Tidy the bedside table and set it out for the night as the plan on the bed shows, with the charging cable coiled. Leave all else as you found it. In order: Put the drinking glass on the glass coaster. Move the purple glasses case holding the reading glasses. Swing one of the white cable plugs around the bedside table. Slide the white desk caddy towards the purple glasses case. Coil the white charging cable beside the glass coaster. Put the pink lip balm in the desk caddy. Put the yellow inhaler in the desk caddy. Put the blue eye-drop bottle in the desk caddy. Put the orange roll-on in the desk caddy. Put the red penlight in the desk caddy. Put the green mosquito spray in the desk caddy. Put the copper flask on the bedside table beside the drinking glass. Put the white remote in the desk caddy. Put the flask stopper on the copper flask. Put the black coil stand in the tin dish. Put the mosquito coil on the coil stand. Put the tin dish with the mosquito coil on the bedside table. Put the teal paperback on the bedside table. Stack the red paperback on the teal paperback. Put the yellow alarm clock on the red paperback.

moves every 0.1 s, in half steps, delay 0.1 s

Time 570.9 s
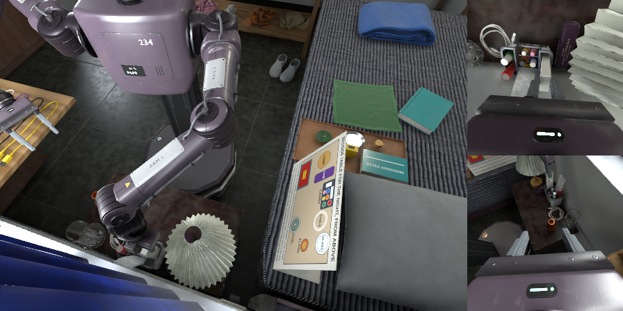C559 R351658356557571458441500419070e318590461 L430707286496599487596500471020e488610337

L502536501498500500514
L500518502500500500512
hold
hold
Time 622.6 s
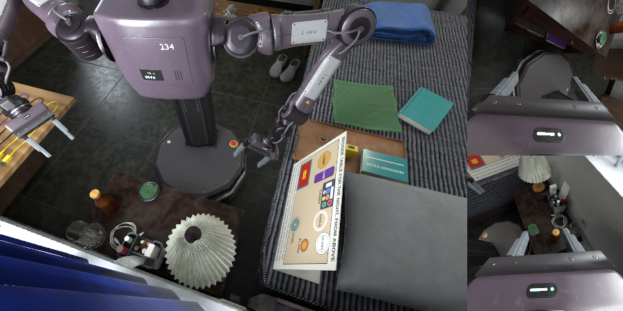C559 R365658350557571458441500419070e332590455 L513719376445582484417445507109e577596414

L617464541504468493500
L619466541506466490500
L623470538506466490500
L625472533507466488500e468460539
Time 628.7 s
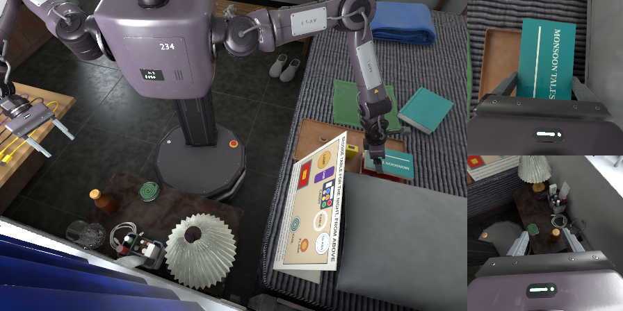C559 R366658350557571458441500419070e332590455 L641712373548587486471500404107e576592418

hold
L499496502500500498500
hold
hold
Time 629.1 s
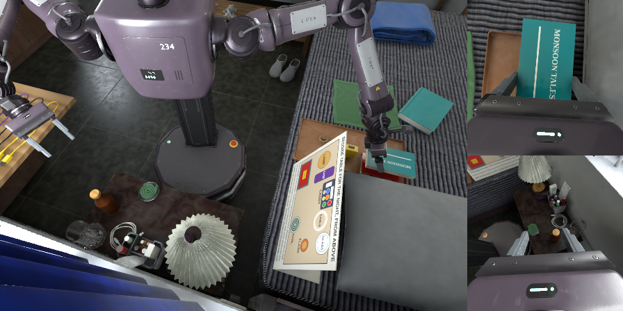C559 R366658350557571458441500419070e332590455 L641710372548587485471500404107e576591419

hold
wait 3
L496496501
hold
L498496500
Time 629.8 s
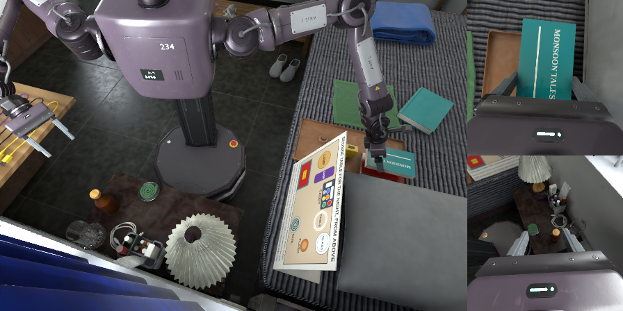C559 R366658350557571458441500419070e332590455 L641710373548587485471500404107e576591419

hold
L498494500
L495480505500496500500e498498515
L491462513500490498500
L481436525500480498500
L471414540500468500500
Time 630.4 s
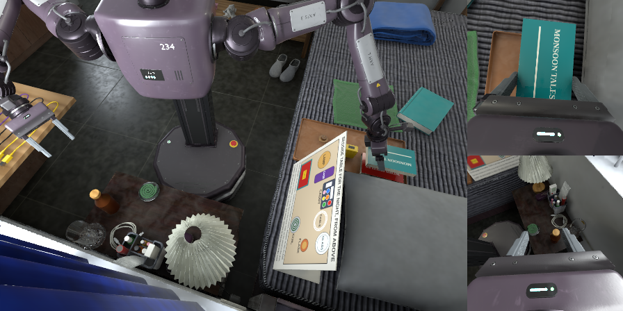C559 R366658350557571458441500419070e332590455 L640706374549586487474500403107e575590422

L460404557498450500500
L450406572498434500500
L435428588500428500500
L421454598502428500500e475482539
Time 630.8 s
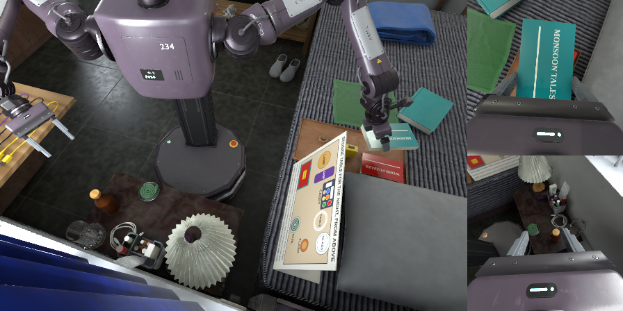C559 R365658350557571458441500419070e332590455 L632687386550587505511499401107e568580433

L408484603500432500500
L400508603500436500500
L396526597500438502500
L395540592500438502500
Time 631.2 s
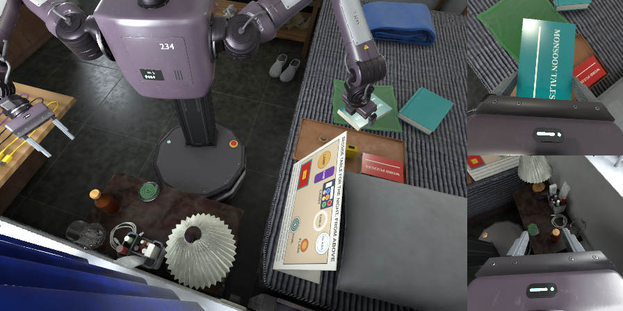C559 R366658350557571458441500419070e332590455 L612682408541586529559499419107e563576441

L391550584502438501500e503496489
L389558577502440501500e510502483
L384562563500442500500e516518488
L380564550500444500500e520530489
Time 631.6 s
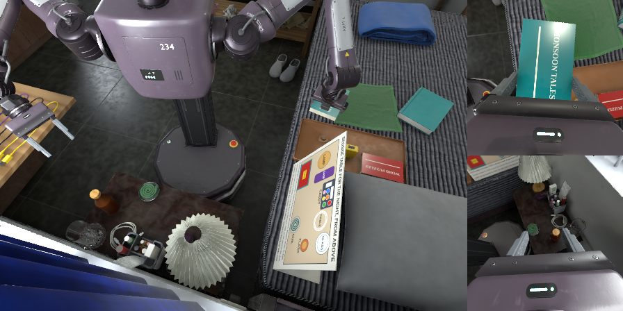C559 R365658350557571458441500419070e332590455 L589693426523587544589500455107e563576441

L378562532500446502500e526540479
L375560510500450502500e532548470
L375560485500458500500e540560451
L380558464500466500500e543570434
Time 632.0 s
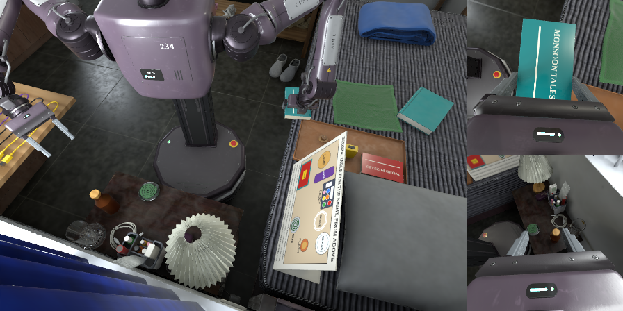C559 R365658350557571458441500419070e332590455 L562707434503587550600499495107e569584437

L385552442500472502500e542578411
L396546427500478502500e535576382
L401540415500486500500
L401532407
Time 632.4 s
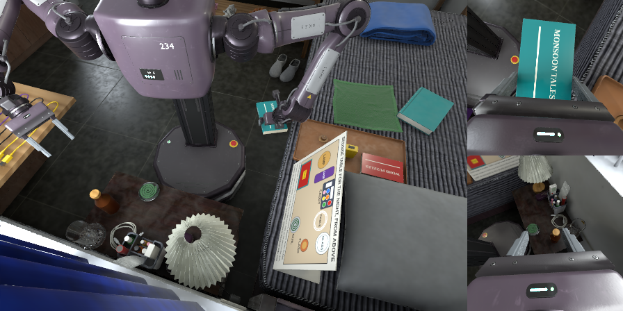C559 R365658350557571458441500419070e332590455 L537719423492587549599499517107e577601417

L405526400499502502500
L409520399499508502500
L412516400500516500500
L414514400500526500500
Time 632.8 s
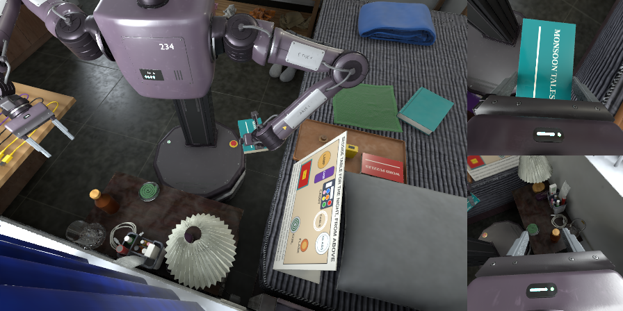C559 R365658350557571458441500419070e332590455 L516726402492587549599500516107e574617385

L413510398500536502500e403548363
L415506397500544502500e383532368
L419504398498554500500e366522381
L423504406498562500500e353506396
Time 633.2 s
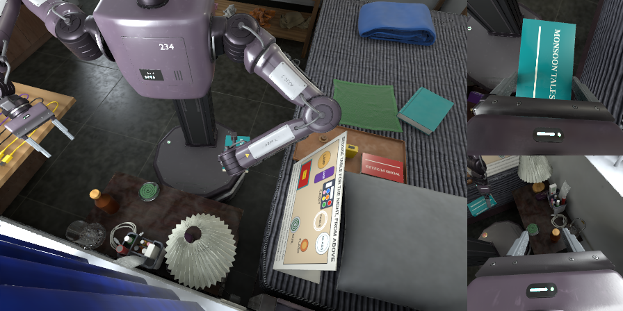C559 R365658350557571458441500419070e332590455 L499729382503586550600500495107e553628355

L435502419500568500500e341474407
L448498432500574500500e335444423
L456498439498576500500e342446450
L461498442498574500500e365468478
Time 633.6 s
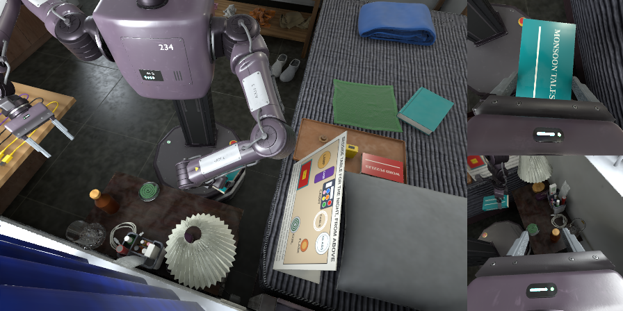C559 R365658350557571458441500419070e332590455 L482730360529586541581500442107e518623335

L461498442500574500500e386480495
L463500441500576500500e398486504
L465504443498576500500e414488511
L467506440498574500500e429496513
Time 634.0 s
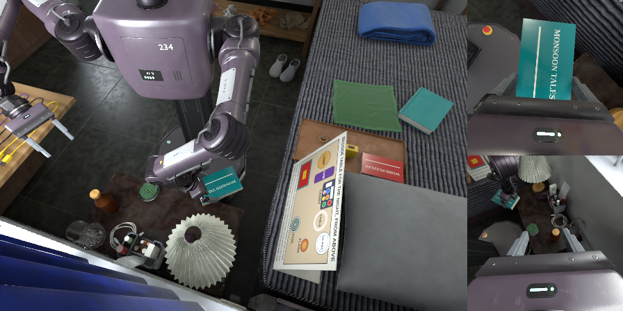C559 R365658350557571458441500419070e332590455 L473730347547586518535500407107e492617333

L471514441500568500500e446504513
L479522448500558500500e472518511
L489518462500542500500e489522507
L496514476500526500500e501518504
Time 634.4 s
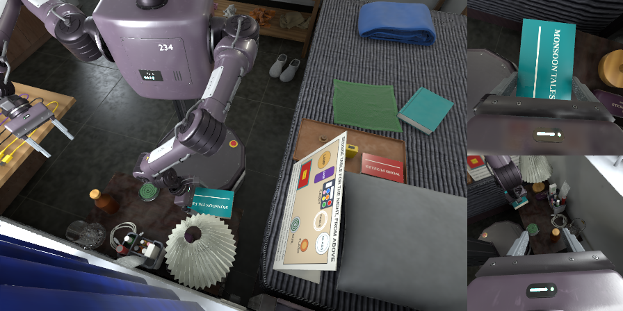C559 R365658350557571458441500419070e332590455 L466733334549587492484500401107e481618336

L501508487498512500500e502514501
L501502496498504500500
L500500500500502500500
hold
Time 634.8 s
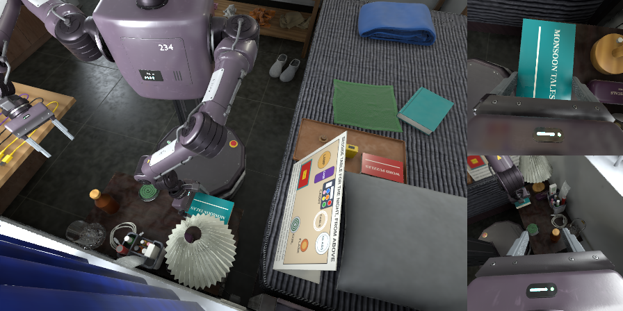C559 R365658350557571458441500419070e332590455 L466736330548587486471500404107e481621336

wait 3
L502498501
L504498501
hold
hold
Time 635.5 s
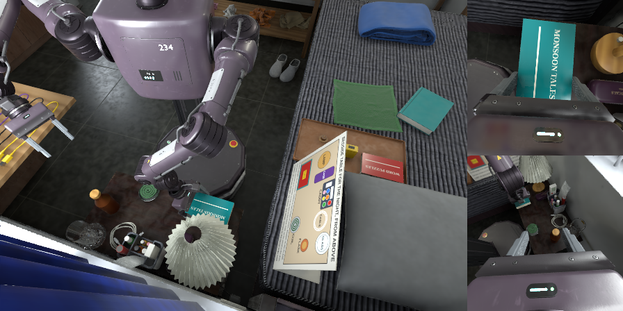C559 R365658350557571458441500419070e332590455 L466736330548587486471500404107e481621336

L500498502
L500500502
L506510501e505516503
L515522501e517534504
L518528500e516532504
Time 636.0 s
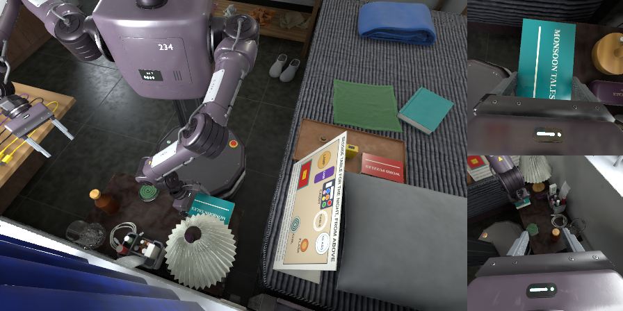C559 R365658350557571458441500419070e332590455 L467738330548587486471500404107e482622336

L516526498500500500514e505522505
L508514498e497508503
Le496502501
hold
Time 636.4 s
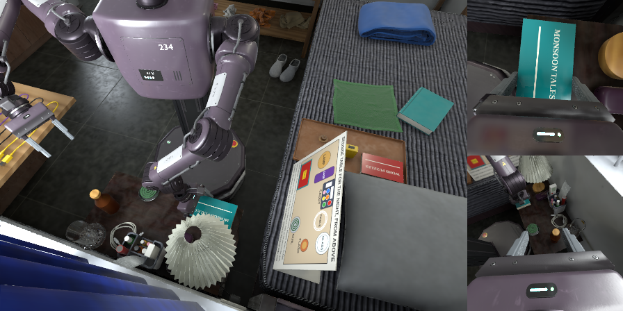C559 R365658350557571458441500419070e332590455 L469742330548587486471500404109e484627337

L502500501
hold
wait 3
L493484504
L482464509499500502500
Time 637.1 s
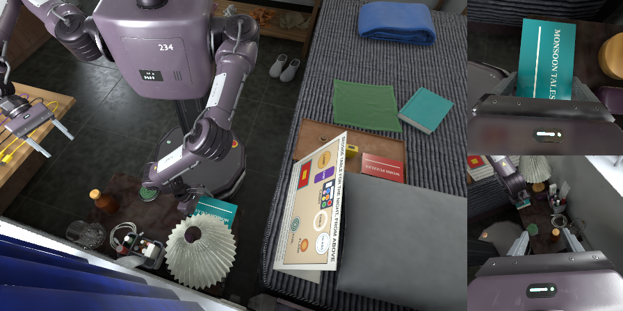C559 R365658350557571458441500419070e332590455 L469742330548587486471500404110e484627337

L470444528500496510500
L467434549501490520500
L479444565496478534500
L496460567491468546500
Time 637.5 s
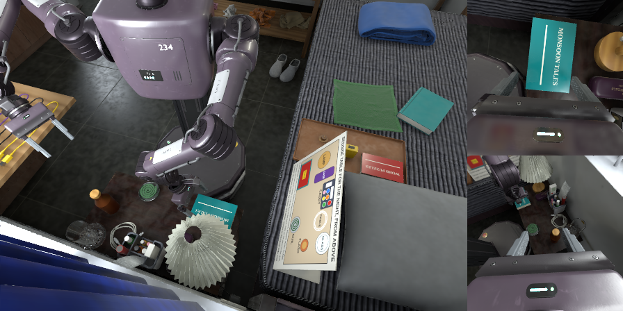C559 R365658350557571458441500419070e332590455 L464733334543589487473499404110e488620334

L526466547483458547500e628470493
L556466519476454543500
L586460481475460531500
L607454451475470516500
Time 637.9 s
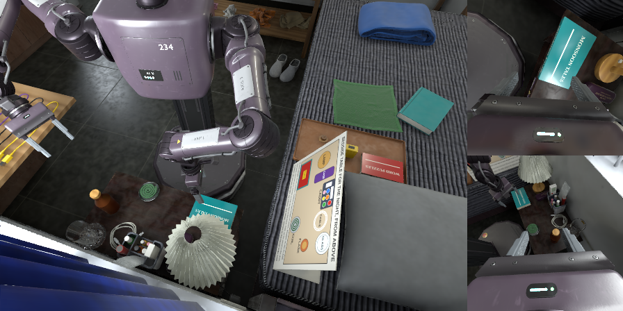C559 R365658350557571458441500419070e332590455 L468723345513598483507482402110e515613333

L611446434477482506500e648468567
L608438428477488499500e644484584
L607430431478494495500e624482595
L606422435479498491500e602478598
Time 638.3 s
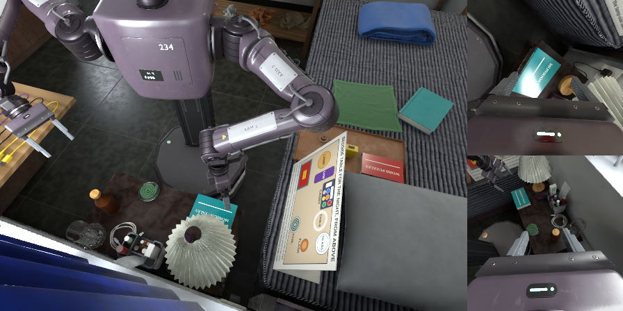C559 R365658350557571458441500419070e332590455 L492711332510594467525465409110e548606346

L605416441481500488500
L607412449483504488500
L605408458482508486500
L603404467482510484500
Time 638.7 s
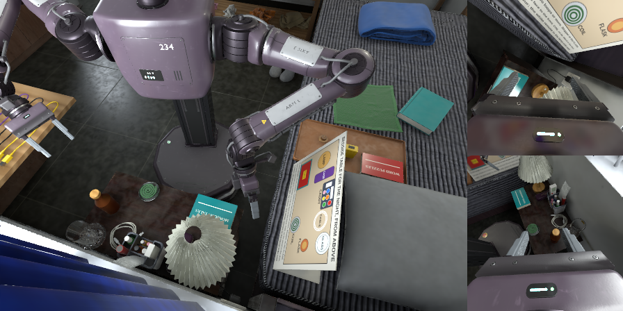C559 R365658350557571458441500419070e332590455 L515693318516587453521451415110e569601371

L603402475484510483500
L605402483486512483500
L605402491485514481500
L607404501485516481500e488562627
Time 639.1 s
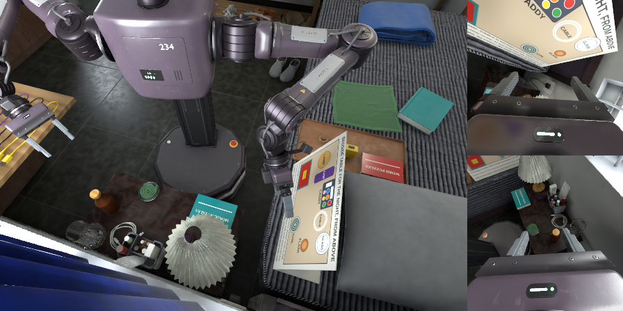C559 R365658350557571458441500419070e332590455 L537671311521578441507439421110e578606402

L610408510487518481500e474568611
L611414518489518480500e470564598
L616426527489518480500e462554581
L620440535489516480500e458548574
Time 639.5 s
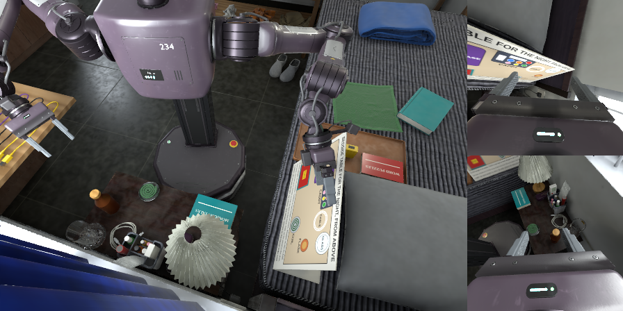C559 R365658350557571458441500419070e332590455 L562651313523569431488432428110e574620427

L624460544491516480500e457542562
L626482553493516481500e458536556
L624504560496512483500e462528546
L621520565498508484500e468518539
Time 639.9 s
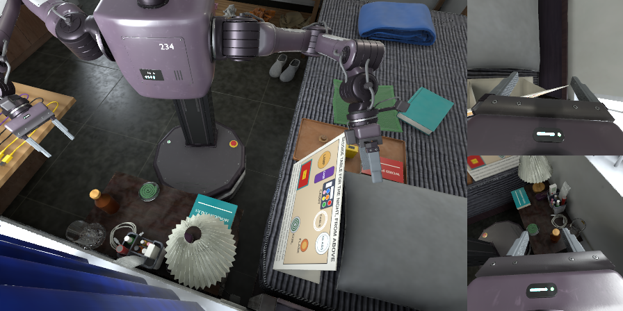C559 R365658350557571458441500419070e332590455 L589642322522561424469430435110e565630441

L614538571501504487500e475508531
L607552577506500490500e480502526
L600562579510496491500e486496520
L593572578513492493500e493492514
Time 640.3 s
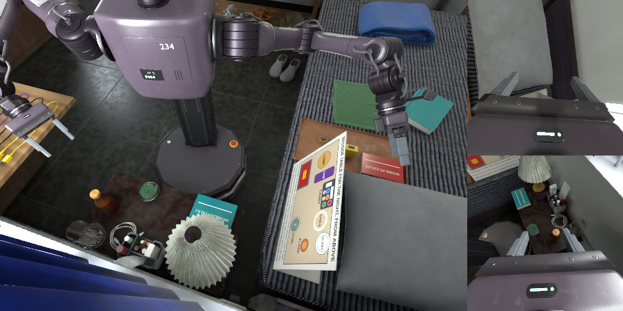C559 R365658350557571458441500419070e332590455 L612648335525559423461433437110e559632448

L585582580519488493500e500488508
L576594582528486495500e503484505
L557606581538484495500e508480500
L539614577548482494500e517476492
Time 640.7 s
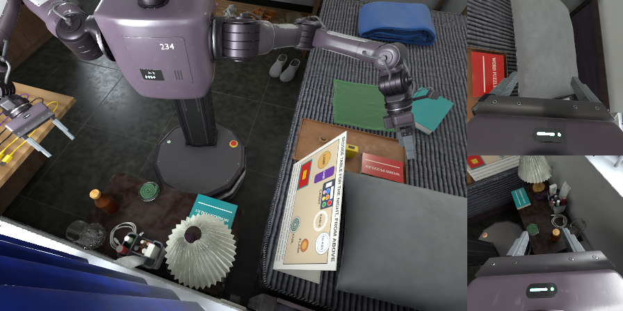C559 R365658350557571458441500419070e332590455 L635668355533568435463446425110e559629451

L527622568554484493500e522478482
L518624557551488492500e526486471
L510618539543494491500e528492462
L505606519533496492500e526502456
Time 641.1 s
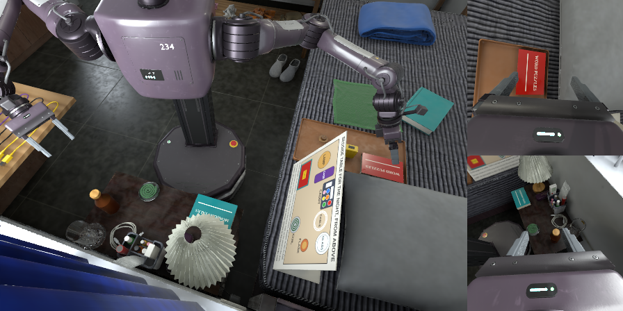C559 R365658350557571458441500419070e332590455 L642692368542583464469476408110e563625447

L501574506521498493500
L498542500513500495500
L498520500
L498506499
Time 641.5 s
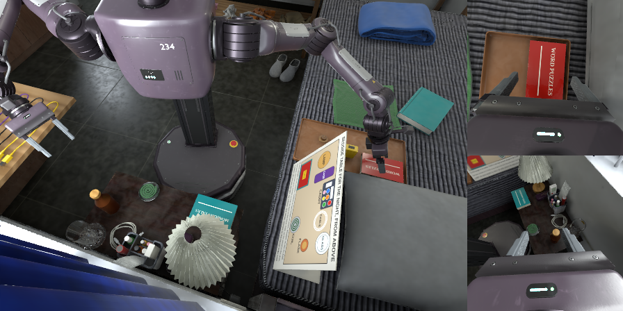C559 R366658350557571458441500419070e332590455 L643713373547587485470499404110e567625439

L498502499500500500500
hold
hold
hold
